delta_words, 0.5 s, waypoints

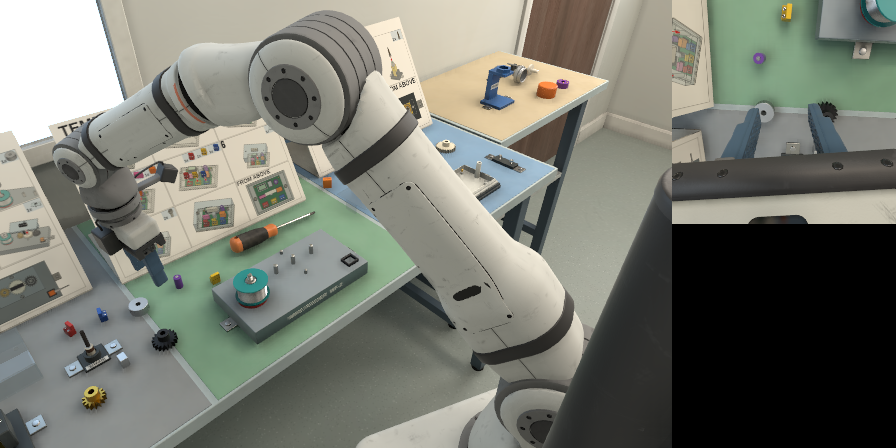R -309 545 602, 8 99 9, 76 0 -65, 48. Camera 644, -1 60 80, 100 1 0

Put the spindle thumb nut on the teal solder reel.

R left 38 down 44 away 6 tipnear 4 cw 16 tipleft 5
